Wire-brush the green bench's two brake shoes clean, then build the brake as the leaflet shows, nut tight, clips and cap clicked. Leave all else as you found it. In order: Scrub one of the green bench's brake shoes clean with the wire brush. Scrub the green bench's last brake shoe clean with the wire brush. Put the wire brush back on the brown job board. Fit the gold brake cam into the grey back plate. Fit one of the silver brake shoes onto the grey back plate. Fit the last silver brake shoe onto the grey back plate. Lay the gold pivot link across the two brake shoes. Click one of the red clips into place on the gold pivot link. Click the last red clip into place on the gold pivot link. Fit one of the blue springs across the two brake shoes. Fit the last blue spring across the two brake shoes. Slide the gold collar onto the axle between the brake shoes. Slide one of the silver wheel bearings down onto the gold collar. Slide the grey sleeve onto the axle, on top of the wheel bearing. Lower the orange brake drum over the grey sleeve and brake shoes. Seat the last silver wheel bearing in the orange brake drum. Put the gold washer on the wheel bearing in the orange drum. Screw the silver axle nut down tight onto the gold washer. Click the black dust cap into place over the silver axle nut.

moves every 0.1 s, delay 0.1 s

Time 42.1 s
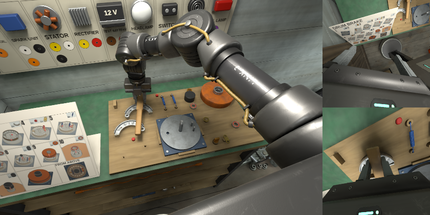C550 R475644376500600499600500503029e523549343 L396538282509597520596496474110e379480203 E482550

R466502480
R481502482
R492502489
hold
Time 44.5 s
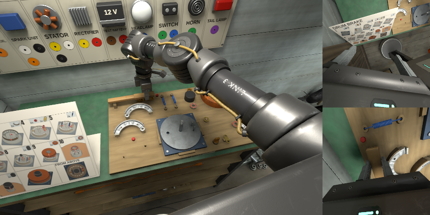C550 R483648388500600499522499403029e518561340 L396538282509597520596496474110e380480203 E482550

R500503500e498504499
Re499502499
Re499500500
hold
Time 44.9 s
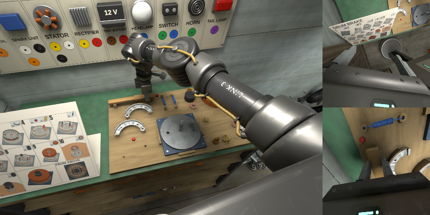C550 R483649388500600500523500403029e517563339 L396538282509597520596496474110e379480203 E482550

hold
R500502500500500500516
hold
hold
hold
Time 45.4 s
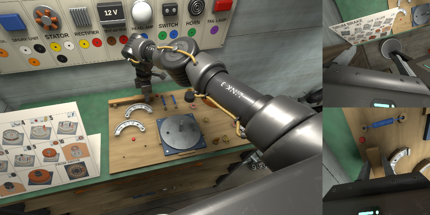C550 R483650388500600500522500403041e517563339 L396538282509597520596496474110e379480203 E482550

hold
hold
R500487500
R502476499
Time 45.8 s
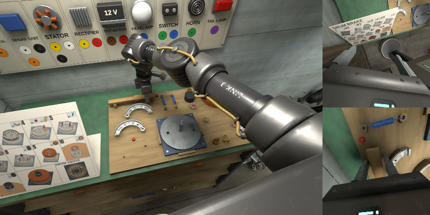C550 R483650388500600500523500403045e517563339 L396538282509597520596496474110e379480203 E482550

R509472494e531469517
R518475486e546468520 Le501501500
R529483479e559472520
R537493472e562480516
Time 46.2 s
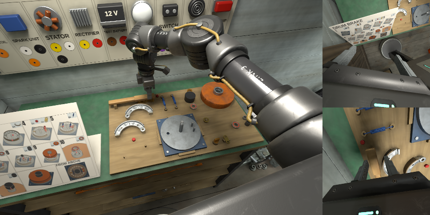C550 R488639385500600500523500403045e529552345 L396538282509597520596496474110e379480203 E482550

R540497468
R541500467
R540500468
R541501468e549497501
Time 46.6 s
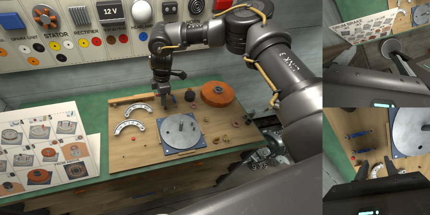C550 R505637371499600501522501403045e555545351 L396537282509597520596496474110e380480203 E482550

R541501468e542488497
R541501468e540488495
R542502467e542497494
R541500468e542499492
